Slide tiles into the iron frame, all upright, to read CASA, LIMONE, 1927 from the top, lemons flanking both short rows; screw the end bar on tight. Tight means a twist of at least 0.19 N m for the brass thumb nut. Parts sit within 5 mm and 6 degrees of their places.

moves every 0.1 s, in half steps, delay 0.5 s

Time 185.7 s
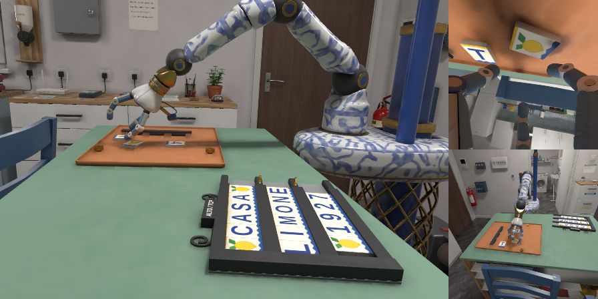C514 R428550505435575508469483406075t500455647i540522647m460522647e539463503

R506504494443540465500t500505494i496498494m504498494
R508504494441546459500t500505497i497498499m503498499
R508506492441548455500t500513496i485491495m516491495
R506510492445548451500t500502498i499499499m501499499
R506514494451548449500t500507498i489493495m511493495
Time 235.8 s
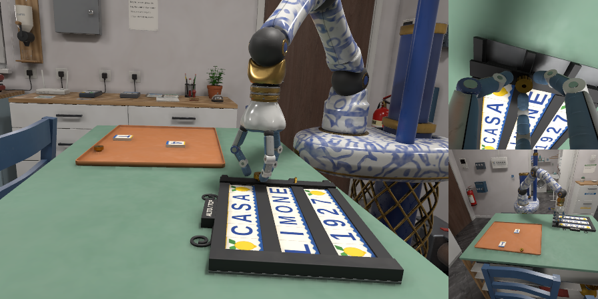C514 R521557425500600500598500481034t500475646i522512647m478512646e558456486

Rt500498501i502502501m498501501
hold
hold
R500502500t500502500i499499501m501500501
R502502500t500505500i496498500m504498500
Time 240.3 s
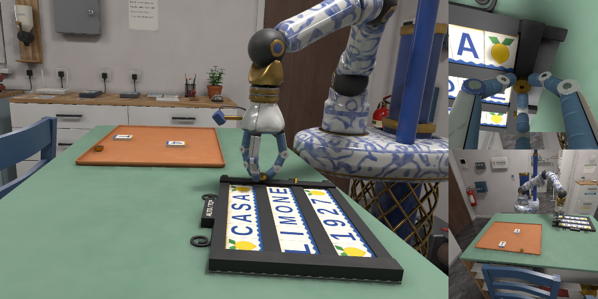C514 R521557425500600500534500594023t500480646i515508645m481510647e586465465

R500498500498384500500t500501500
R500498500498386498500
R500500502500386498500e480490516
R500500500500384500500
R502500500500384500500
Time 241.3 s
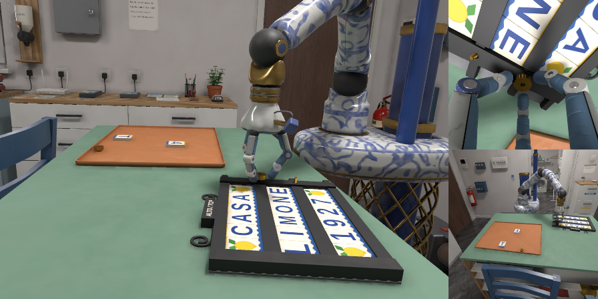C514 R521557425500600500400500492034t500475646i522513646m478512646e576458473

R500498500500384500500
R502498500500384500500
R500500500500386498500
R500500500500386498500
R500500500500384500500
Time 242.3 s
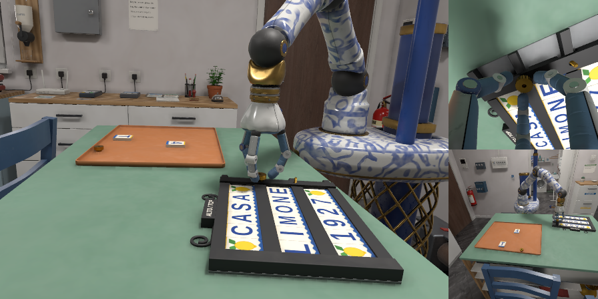C514 R521557425500600500557500418034t500475646i522513646m478512646e562456483

R500500500498412500500t500505498i493496497m507496497
R500500500500438500500t500501500i499499500m501499500
R500500500500468500500t500506498i492496497m508496497
Rt500513495i485491492m516491492
Rt500517492i480488488m521488488
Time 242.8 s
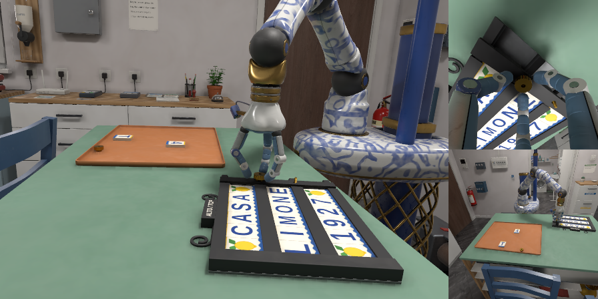C514 R521557425500600500597500524034t500475646i522513646m478512646e556457488

R500500500500500500500t500495502i506503503m496503502
Rt500492503i508505504m494505503
Rt500497502i503502502m500501501
Rt500509497i489494495m512493495
R500500502500502500500t500518492i478487488m523487488
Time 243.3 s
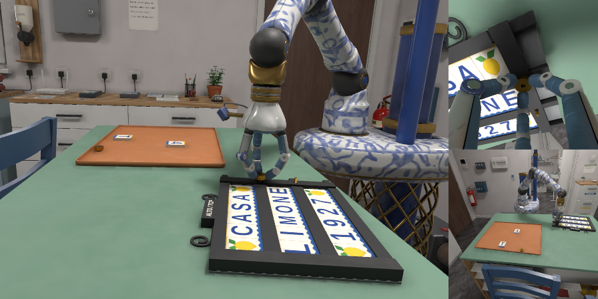C514 R521557425500600500580500560019t500482644i514508644m484509644e553457490

R500500502500504500500t500519490i476486485m525486484
R498500502500506500500t500514493i482490489m521489487
R498498502500514500500t500515492i481489488m522488486
R498498502500528500500t500516492i479489487m523488485
R498500502500560500500
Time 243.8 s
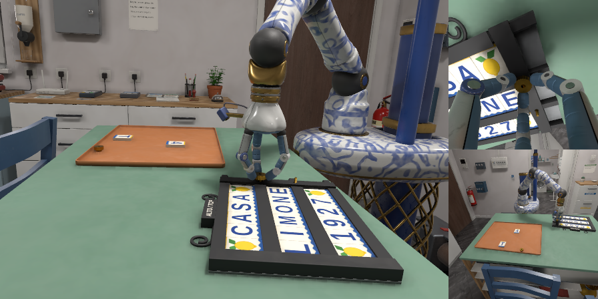C514 R521557425500600500580500560021t500482645i515509645m483509646e553457490

R498500502500592500500e524494482
R498500502502606500500
R500498502502608500500
R498500502500610500500
R498500502500610500500
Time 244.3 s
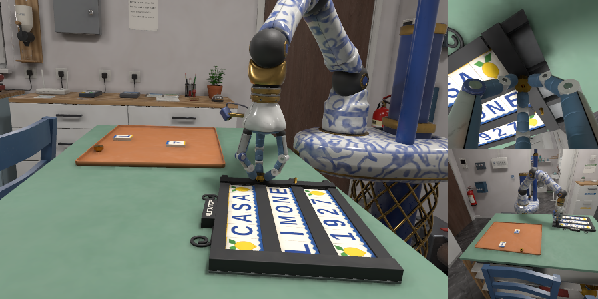C514 R521557425500600500587500549019t500482645i514508644m484508645e553457490

R500500502502608500500
R498500502502610500500
R498500502500610502500
R498500502500608502500
R498500502500608500500i478488485e526502478
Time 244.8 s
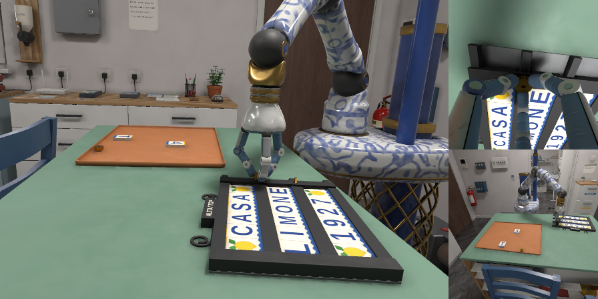C514 R521557425500600500586500448018t500483644i514509644m484509645e560456485

R498500502500606500500
R498500502502608500500
R498500502502608500500
R498500502500606500500
R498500502500608502500
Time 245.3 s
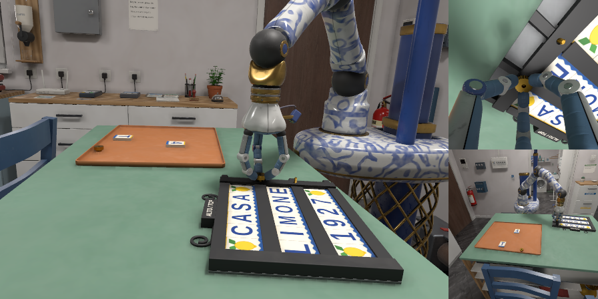C514 R521557425500600500499500400018t500483644i515508645m485509645e565456481

R498500502502608502500i475490485m520487486
R498500502500606500500
R498500502500600500500i474492485m518486487e524510480
R498500502502590502500
R498500502502586502500i473497486m515483487
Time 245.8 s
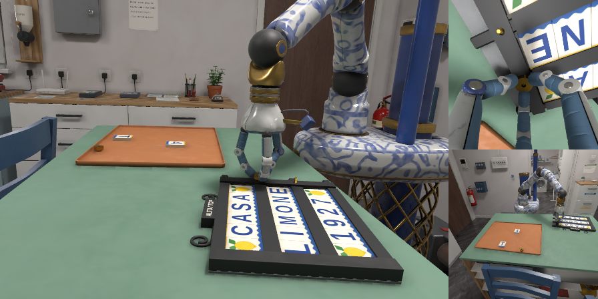C514 R521557425500600500414500450018t500483645i517507645m487509645e572457476

R498498504500586500500i474501487m514480487
R498500504500584500500t501516491i474503488m513478487
R498500504502584502500i474505488m512477487
R498498506502586502500t501517491i474506488m512475487
R498500506500580500500t501517491i473508488m511474486
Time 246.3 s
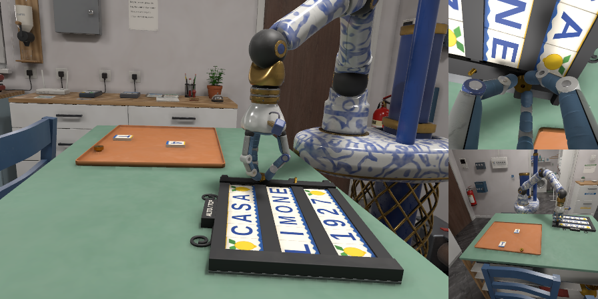C514 R521557424500600500408500539018t500483645i517500643m490513644e578459471

R504500506500550498500t501517491i477510491m511472486
R508504504t501517490i482506493m510472485
R508504504502504500500t501517490m509470485
R508506502t501515492i486505495m508472487
Rt500512494i493488493m514485488
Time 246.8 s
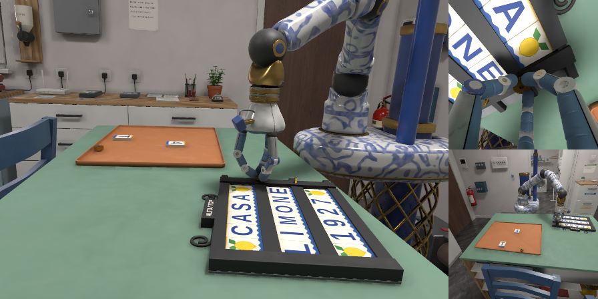C514 R520557424499600500464500593014t500482645i511500641m490514644e582462468

R508508498502498498500i493489493m515487488
R508506498502494498500t500506497i499493497m509491493
R508506498502490498500t500495502i511500504m495499500
R508502498502488498500t500486504i521506506m486505503
R508496500502488498500t500484504i522509506m483506503
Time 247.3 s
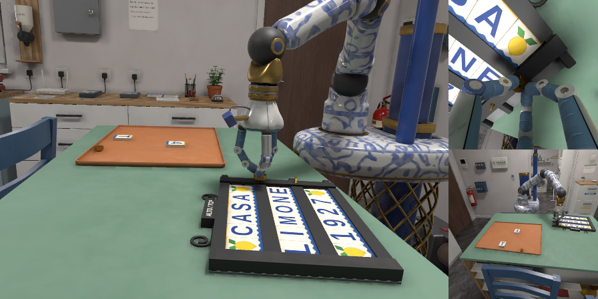C514 R520556425499600499479501598011t500485643i502510640m491512644e583462467

R504490500500490498500t500483504i516506504m482505503
R500484500500494498500t500494501i507502501m491501501
R500486500500496500500t500499500m497499500
R500490500500492500500t500504500i498498500m502498500
R500494502500458500500t500505499i496497499m504497499e498496504
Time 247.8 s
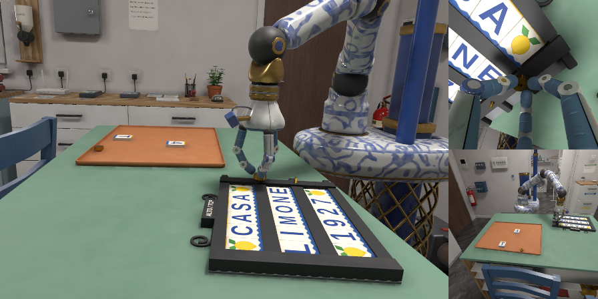C514 R521556425499600500474500596025t500478645i515511644m485513645e583462468

R500498502500422500500t500515495i482489493m518490493
R502500500500406500500t500502500i499499500m502498500
R500500500500404500500t500510497i489494496m511493496
R500498500500404500500t500494502i508505503m493504503
R500498500500404498500
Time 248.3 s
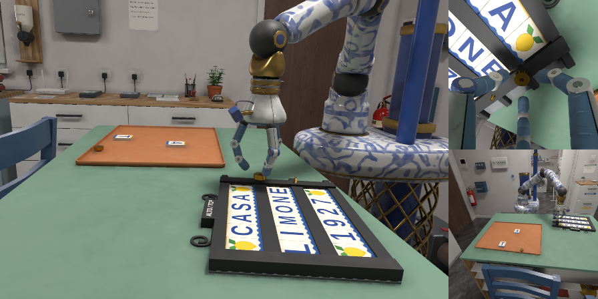C514 R521553425500600500464500593044t500470647i525515647m474515646e583460469

R500500500500404498500
R500500500500402500500
R500498500500404500500e486494512
R500502500500408500500t500502501i499499501m501499501
R502516498500424498500t500506498i492495497m508495497
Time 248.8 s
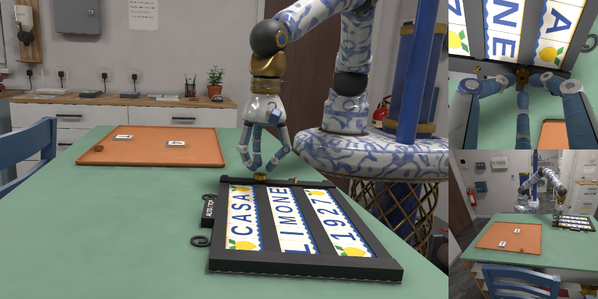C514 R521553425500600500405500531026t500478645i517510644m482510644e579458472

R502528498500442498500t500501500i499499500m501499500
R500520498500466500500t500507498i491495497m509495497
Rt500498502i503502502m497502502
R500500502t500498501
Ri505503502
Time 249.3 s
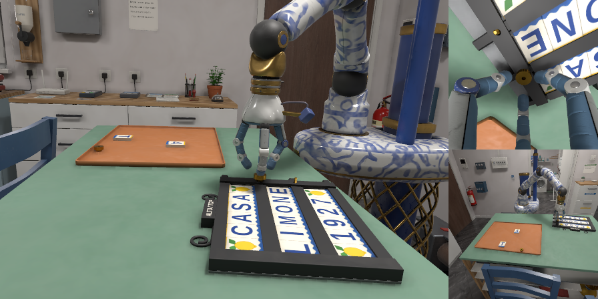C514 R521553425499600500413500451038t500473646i523513646m477514646e574456476

hold
hold
R500500500t500506500i494497500m505497500
R502502498t500511500i491494500m510495500
R502502498500504500500t500505498i492495497m508496497
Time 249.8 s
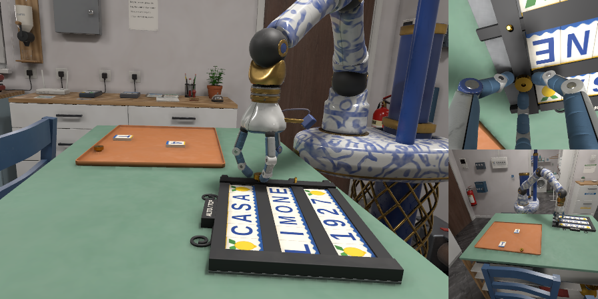C514 R521557425500600500430500429030t500477646i519511646m480511646e571457476

R500500500500506500500t500501500i498499500m502499500
R500498500498514500500t500506497i492496496m508495496
R500498500498526500500t500515494i482490491m517490491
R500498500500548500500t500522489i474485483m526485483
R500498500502568500500i474485482m525484482
R500498500500578500500t500521489i473487482m523483483
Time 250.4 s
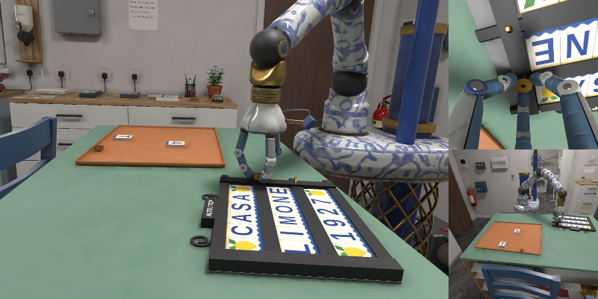C514 R521557424500600500429500429022t500481647i517510647m483510647e571457476

R500498498500580500500i471490482m520482484e522506484
R500498498500580502500i470493483m518480485
R500498500500574502500i470496484m517477485
R500496502500544500500t500519490i473501487m514475486
R498496502500516500500t500520489i470501485m514471484
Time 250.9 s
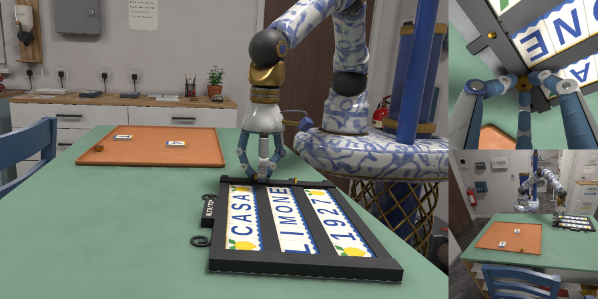C514 R521557425500600501409500459018t500482646i517506646m488511646e573458475

Ri470503485m513469484
Rt501520489i469504485m512468483
Rt501516492i476501489m511475488
R498496502500496500500t500505498i493500497m505493497
R498496502500492500500t500499500i501500500m500501500
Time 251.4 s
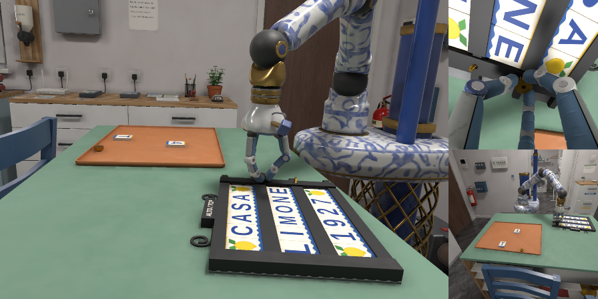C514 R521557424500600500402500522018t500483646i516499645m492516645e577459471

R498496502500492500500t500499500i501501500m499501500
R498494502500492502500t500499500i501502500m498501500
R500488500500492502500t500499500i501502500m497501500
R500484500500494500500t500495499i504506500m493501500
R500478502t500488499i508512501m487501501
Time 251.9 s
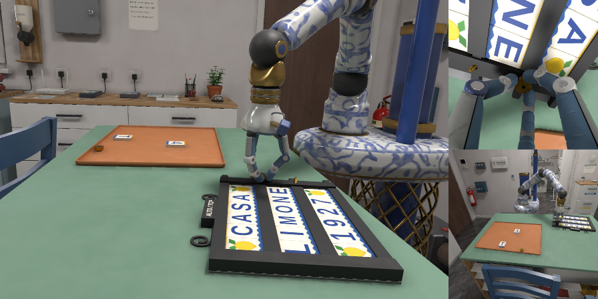C514 R521557424500600500402500521019t500482646i517498645m492516645e577459471

R500476502t500491500i507512501m487499501
R500482500i504510501m490499501
Rm494498501
Ri500503500
hold
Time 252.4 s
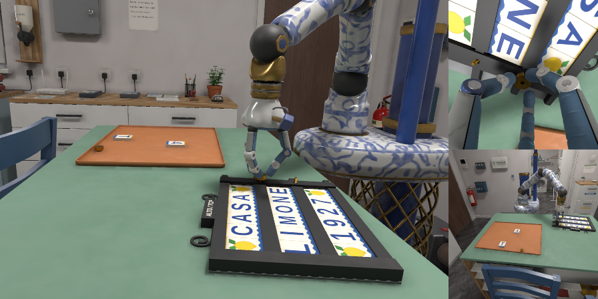C514 R521555424500600500401500515027t500478646i521502645m487517645e577458472

R498500502498498500500t500497500i503502500m497501500
R480500512496494504500t500492500i507505500m492504500
R456498525494490506500t500487500i512507500m488507500
R429496541490484510500t500487500i512507500m488506500
R411496550488478516500i508505500
R403494554488476518500
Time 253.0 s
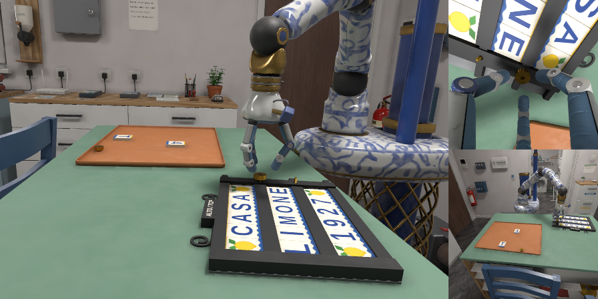C514 R521552424500600500401500515043t500470647i526514646m475515647e578457473

R403494554488478518500m498501500
R399494556488478520500
R401492556490476520500
R403492554490476520500e455502539
R403492552490478522500
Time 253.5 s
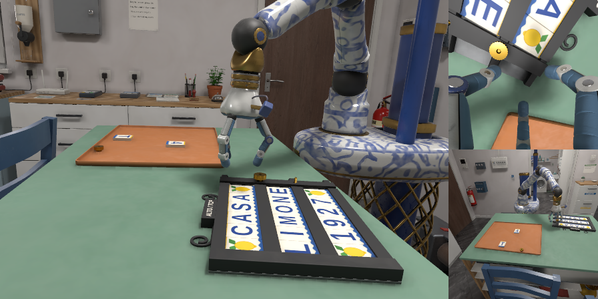C514 R506551432492599492400493503072t500456647i538522646m462522647e571454479

R401492554492478524500
R401492554492478522500
R401492554492480522500
R401492554492480524500
R403492554494480524500
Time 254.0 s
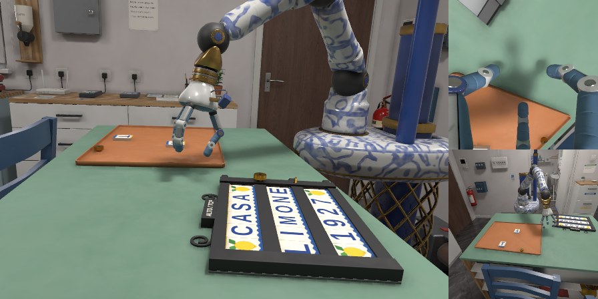C514 R478549447479596479405475482075t500454647i539523646m461522647e558453490

R401492554494480526500
R401494552494480526500
R401494554494480526500
R401494554494482526500
R403496552496484526500
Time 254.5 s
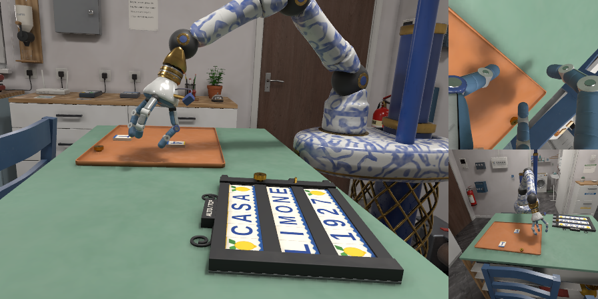C514 R450547461465588467417455467075t500454647i539523646m461522647e543458504

R421504541496486524500
R446512527496490518500
R472510515
R490504504
R498500498500500502500
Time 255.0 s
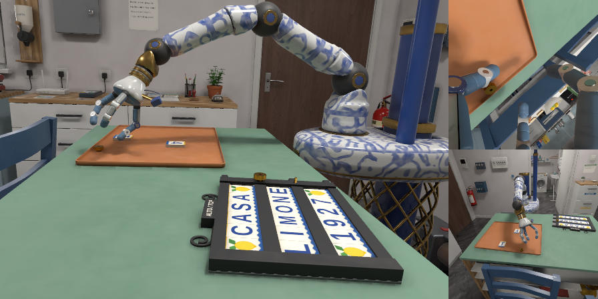C514 R422545476454577456437436455075t500454647i539523646m461522647e528472519

hold
R502502498
R504512500
R504524500
R502526500
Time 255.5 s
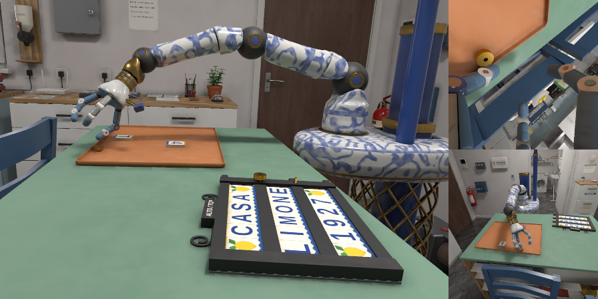C514 R409546483448570450449428452075t500454647i539523646m461522647e521487525

R502520500
R502510502
R504504502
R510502504
R518502506t500496501
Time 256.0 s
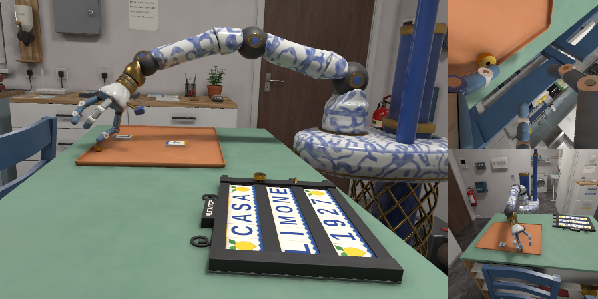C514 R410549483448570450450428452075t500454647i539523646m461522647e521487526

R528500511t500495501
R538500515t500494501
R542500515t500493501e520452520
R542502517e520458520
R544502517t500493500
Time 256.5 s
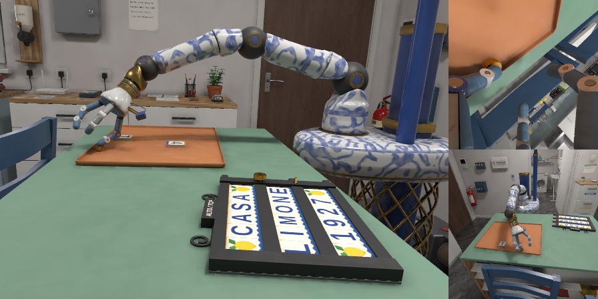C514 R410552483448570451450428452072t500458646i539523646m461522647e521486527

R544502517t500492500
R542502517
R542502517t500492501
R542502519t500491501
R542502517
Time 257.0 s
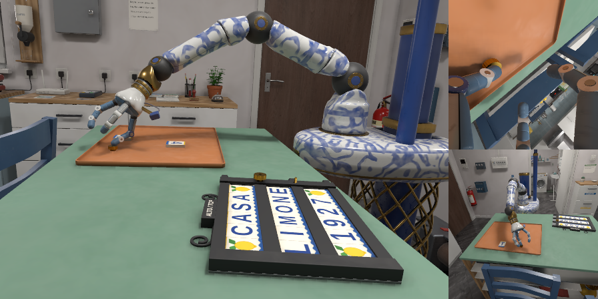C514 R420552487447569451450428452073t500457647i539523646m461522647e526474532

R542502517
R538502517t500491501
R526502510t500498500
R516498506t500505500
R508490502
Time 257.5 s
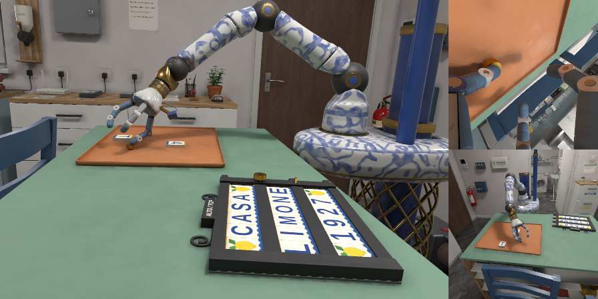C514 R431552491447569451450428452074t500456646i539523646m461522647e531465541

R502482502t500505500
R500474502
R500470500
R500482500
R500494500
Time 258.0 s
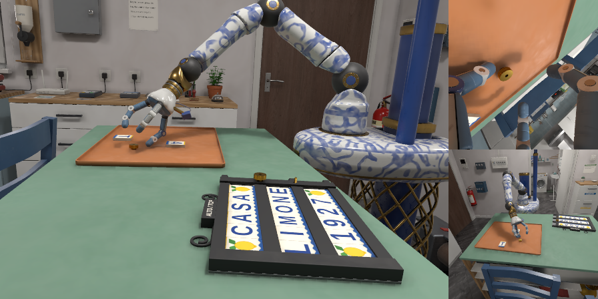C514 R441552495448569451450428452078t500450647i539523646m461522647e536460548

hold
hold
R496504506512502494500
R492510516528504487500
R486512520544508481500
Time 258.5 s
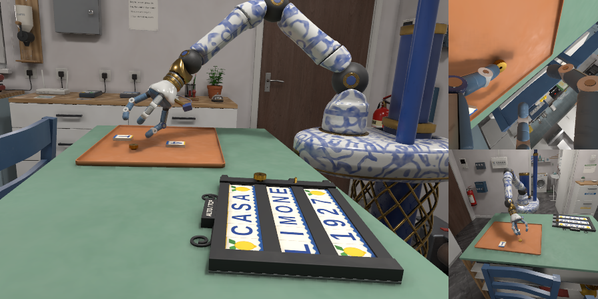C514 R441546496448569451450428452075t500454647i539523646m461522647e538457546

R482514528556512475500
R481516532562516473500
R481516532564516475500
R484506524554512483500
R488498516540510489500
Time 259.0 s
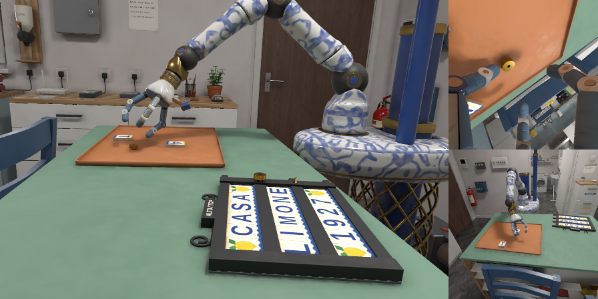C514 R440548498452579462444439444075t500454647i539523646m461522647e538455537

R494498508522506492500
R498500502
hold
R500498500502500502500
hold
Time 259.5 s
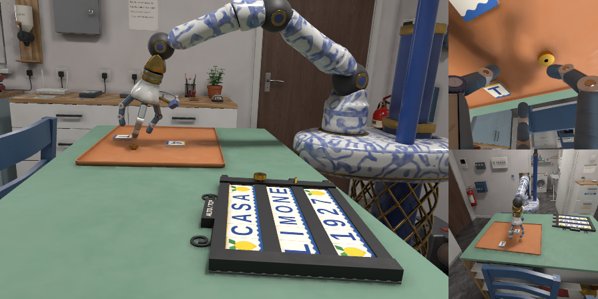C514 R436552507469594511429485431075t500454647i539523646m461522647e534468507

hold
hold
hold
R500514498
R498526494
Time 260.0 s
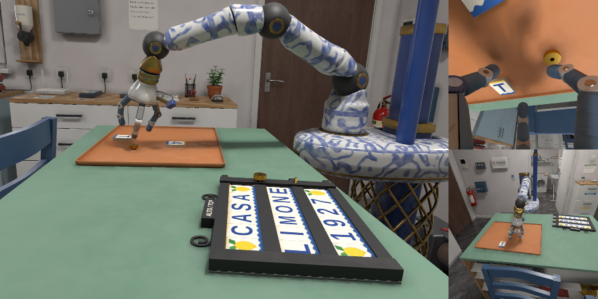C514 R436551507471594518428491431075t500454647i539523646m461522647e532473503

R498526496
R500518498
R504510500
R506506500
R510504500
R518504500i503499501
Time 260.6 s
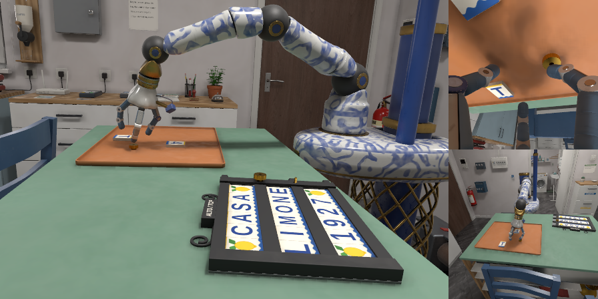C514 R435554507471594518428491431075t500454647i539523646m461522647e532474503

R528502499i504498501
R534502497i506497501
R528502499i506497501
R518502500i507497501
R510494500i507497501
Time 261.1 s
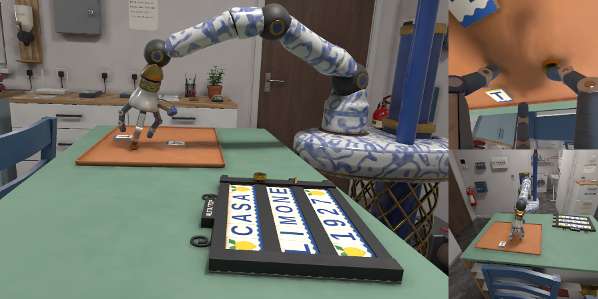C514 R437557507471594518428490432074t500454647i536525646m461522647e532474502

R504486500i507497501
R502476500
R500470500i498501500e506492496
R500478500
Ri497502500
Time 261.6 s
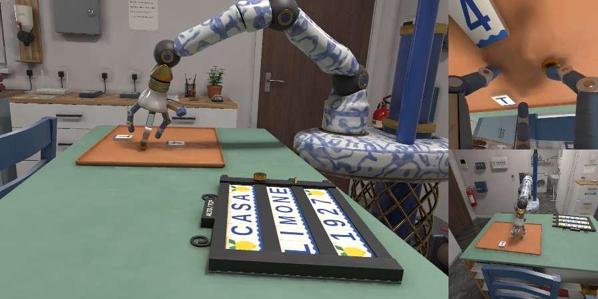C514 R443556506470594518428490432074t500454647i538523647m461522647e537468501

hold
hold
R500500494502484492500t500506500i495498500m505497500
R500502490502466484500t500512500i490495500m510495500
R502504484502450478500t500512500i489494500m511494500
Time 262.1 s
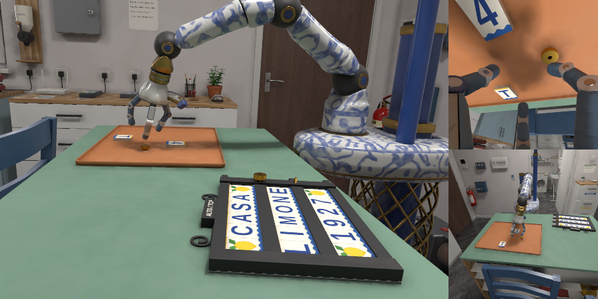C514 R443551506471594518428491431076t500454647i541522647m461522647e538466500

R504506478504434474500t500512500i489493500m511494500
R502508478503426472500t500506499i493496498m506496499
R502508478498426474500t500517494i480488491m520489492
R502510478494426476500t500503499i496498499m503498499
R502510478492428478500t500511497i487492495m513493495
R500508482492440482500t500493503i507504504m492504504
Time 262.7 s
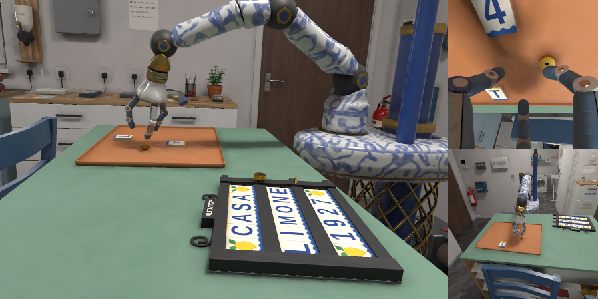C514 R444551504477596514445499416058t500464647i533519647m468519647e536467504

R500506488494458488500
R502504494496478494500
hold
hold
Ri501501500
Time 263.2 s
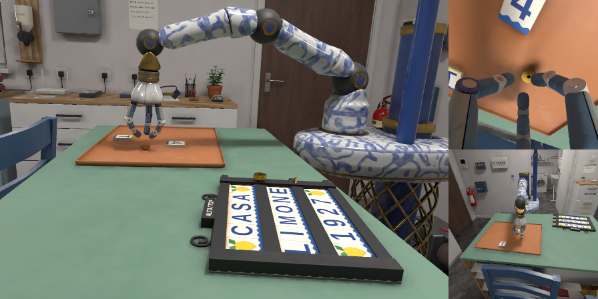C514 R445554497495600503514504401028t500477644i519511644m482511644e527477511

R500500500500500500500
R500512502
R500526502
R498528502
R500522502t500503500i498499500m503499500
R500514500t500508500i493496500m508496500
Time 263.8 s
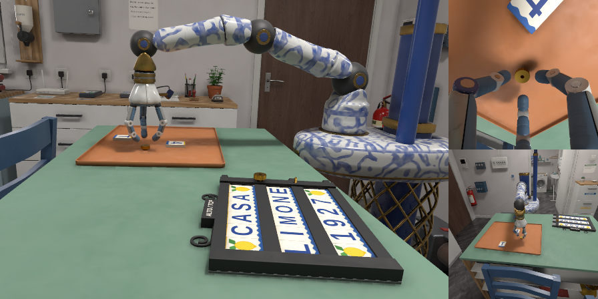C514 R445555496500600500533500406041t500471647i524514646m475514647e525483513

Rt500512500i490494500m511494500
R500500500t500511500i490494500m510494500
Rt500504498i494497498m506496497
Rt500509496i488493494m512493493
Rt500514492i482490489m519489488
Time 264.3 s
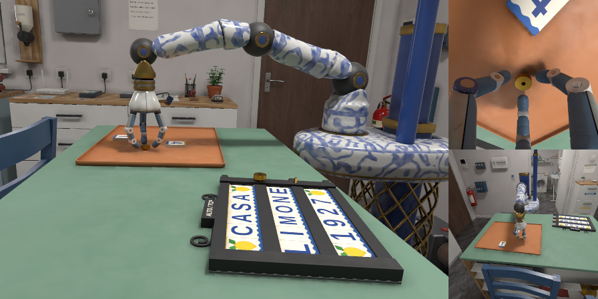C514 R445560496500600500533500406041t500472647i525514646m475514647e524485513

hold
R500496500
R500488500i482490489
R504478498500498500500t500514494i481489489
R520462486500488500500t500514493m518490489
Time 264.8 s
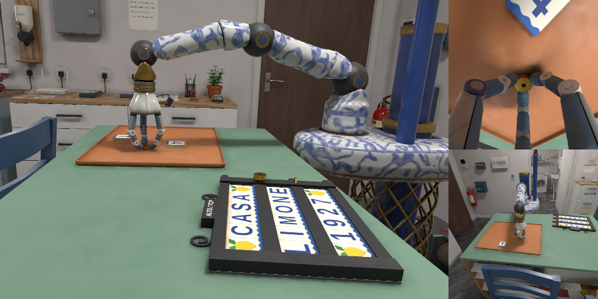C514 R445561496500600500533500406020t500482646i516509646m484509646e524485513

R541450469500478500500i481489488m519490489
R565460451500464500500i480489488e546418475
R581478439500454500500t500515493e555420471
R587490436500450500500
R589494436500448498500
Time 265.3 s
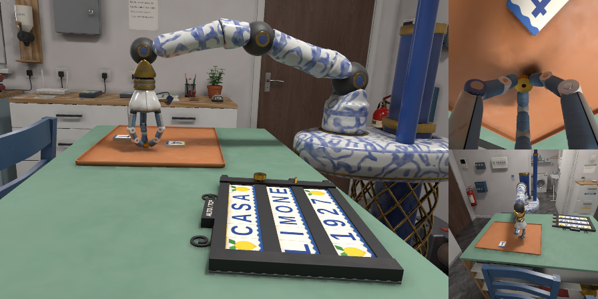C514 R446559496500600500533500406018t500483645i516509646m485508646e524484513

R589498434500448498500
R589498432500448498500
R589498434502450498500
R589498434500450498500
R587498434500450498500
